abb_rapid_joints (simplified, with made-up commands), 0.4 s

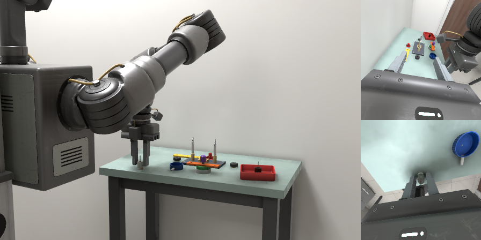R joints 119 16 -116 126 -60 13 12, 412 -121 25, 0 0 -100, 9 -100 0, 27. L joints 105 29 -124 107 15 9 -88, 541 -36 132, 11 -96 -26, -99 -11 0, 70. Torso joints 562. Base. Camera -719 -887 379, 86 48 -16, 48 -87 1
T_ROB_R: MoveAbsJ [119.0,15.5,-115.9,126.0,-59.9,12.9,12.0], v10, fine, tool0;
T_ROB_R: g_MoveTo 26.9;
T_ROB_L: MoveAbsJ [104.7,28.9,-124.4,106.8,14.9,9.3,-87.6], v10, fine, tool0;
T_ROB_L: g_MoveTo 69.7;
Set_torso [562.1];
Set_base [0.0,0.0,0.0];

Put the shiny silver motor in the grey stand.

T_ROB_R: MoveAbsJ [118.9,15.3,-116.4,126.0,-59.6,12.5,12.4], v10, fine, tool0;
T_ROB_R: g_MoveTo 0.0;
